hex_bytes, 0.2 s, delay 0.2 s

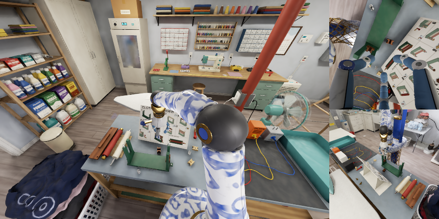R -29 532 427, 0 100 0, 17 0 99, 49, tips 0 -33 147, 28 16 147, -28 16 147. Base. Camera 1625, 0 63 77, 100 0 0

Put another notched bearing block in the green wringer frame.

800800800800800800A7780080080080080080080080080097590C800
